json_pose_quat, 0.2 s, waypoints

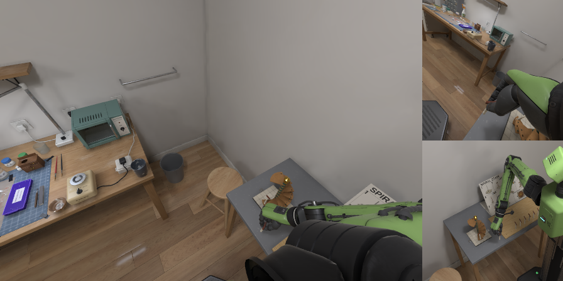R 217 -329 162, -5 16 -99, 95 30 0, 0, tips 15 38 124, 17 54 126, 6 44 69, -10 41 60. Base. Head -29 46. Camera 121 -39 872, 61 -33 -72, -48 -88 0
{"arm": {"position": [0.217, -0.329, 0.162], "rotation": [0.069, -0.590, -0.803, -0.051], "gripper": 0.000, "thumb": [0.015, 0.038, 0.124], "index": [0.017, 0.054, 0.126], "middle": [0.006, 0.044, 0.069], "ring": [-0.010, 0.041, 0.060]}, "base": [0.000, 0.000, 0.000], "head": [-0.499, 0.801]}

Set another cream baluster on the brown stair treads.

{"arm": {"position": [0.224, -0.338, 0.159], "rotation": [0.069, -0.629, -0.773, -0.045], "thumb": [0.017, 0.044, 0.123], "index": [0.017, 0.049, 0.125], "ring": [-0.010, 0.041, 0.061]}}
